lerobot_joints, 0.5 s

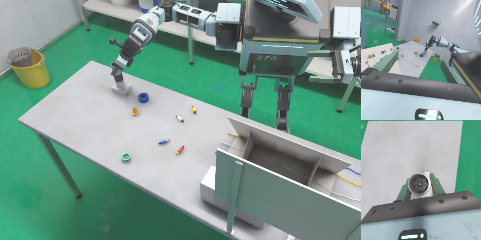R joints 111 118 -84 106 -124 82 83, 233 -779 138, -1 -61 -79, -100 2 0, 44. L joints 83 32 -19 118 -68 65 -10, 431 69 381, -1 -100 -7, -99 0 14, 110. Torso joints 380. Camera 1354 -200 1073, -66 -16 -74, -17 98 -6
{"right_j1.pos": 110.7, "right_j2.pos": 118.0, "right_j3.pos": -83.7, "right_j4.pos": 106.1, "right_j5.pos": -123.8, "right_j6.pos": 82.0, "right_j7.pos": 82.9, "right_grip.pos": 40, "left_j1.pos": 83.3, "left_j2.pos": 31.6, "left_j3.pos": -18.7, "left_j4.pos": 118.5, "left_j5.pos": -68.5, "left_j6.pos": 64.6, "left_j7.pos": -10.2, "left_grip.pos": 100, "t1.pos": 380.0}

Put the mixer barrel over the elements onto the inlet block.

{"right_j1.pos": 109.4, "right_j2.pos": 113.9, "right_j3.pos": -82.7, "right_j4.pos": 103.0, "right_j5.pos": -124.1, "right_j6.pos": 89.8, "right_j7.pos": 93.4, "right_grip.pos": 61, "left_j1.pos": 83.3, "left_j2.pos": 31.6, "left_j3.pos": -18.8, "left_j4.pos": 118.5, "left_j5.pos": -68.5, "left_j6.pos": 64.6, "left_j7.pos": -10.2, "left_grip.pos": 100, "t1.pos": 380.1}
